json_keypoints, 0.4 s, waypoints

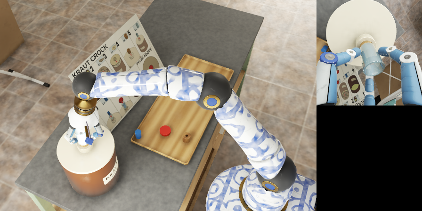R 647 126 1121, 22 8 -97, 95 20 23, 38, tips 0 -27 146, 26 14 146, -21 13 146. Base. Camera 154 560 2068, 27 -54 -80, -90 -43 -2
{"arm": {"points": [621.0, 117.2, 1237.4, 619.1, 120.6, 1114.0, 674.8, 132.1, 1127.2], "thumb": [0.0, -27.2, 145.8], "index": [25.6, 14.5, 146.2], "middle": [-21.4, 13.0, 146.0]}, "base": [0.0, 0.0, 0.000]}

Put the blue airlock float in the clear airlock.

{"arm": {"points": [620.3, 116.3, 1236.7, 611.6, 118.6, 1111.5, 681.8, 133.2, 1128.6], "thumb": [0.0, -34.8, 145.7], "index": [30.0, 17.2, 146.4], "middle": [-30.1, 17.2, 146.0]}, "base": [0.2, 0.3, 0.001]}
